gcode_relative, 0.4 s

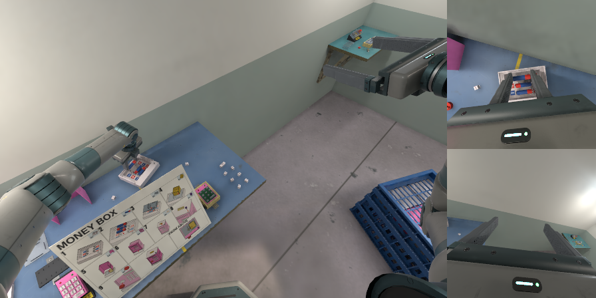R 567 -361 621, 93 23 -29, 31 -91 28, 128. L 737 377 59, 17 29 -94, 87 -49 0, 49. Base. Camera 132 -9 854, 63 -6 -78, -10 -99 0

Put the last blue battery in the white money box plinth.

T2 G91 G1 X0.4 Y-0.5 Z-14.3 A0.0 B0.0 C0.0 S40.2
